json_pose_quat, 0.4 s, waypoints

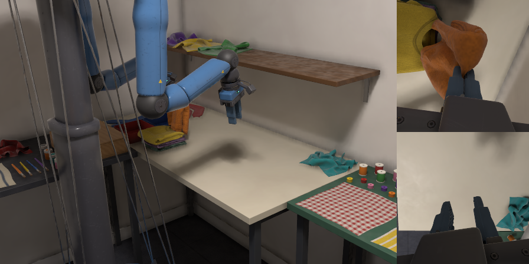R 389 -237 241, 20 5 -98, 95 21 21, 32. L 513 229 204, 46 -8 -89, 87 -16 46, 5. Base. Camera -799 -1261 766, 66 67 -34, 70 -71 -5
{"right": {"position": [0.389, -0.237, 0.241], "rotation": [0.064, 0.621, 0.777, 0.083], "gripper": 0.032}, "left": {"position": [0.513, 0.229, 0.204], "rotation": [0.182, 0.744, 0.624, 0.154], "gripper": 0.005}, "base": [0.000, 0.000, 0.000]}

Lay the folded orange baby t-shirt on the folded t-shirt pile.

{"right": {"position": [0.389, -0.237, 0.242]}, "left": {"position": [0.410, 0.247, 0.132], "rotation": [0.258, 0.722, 0.604, 0.216], "gripper": 0.004}}
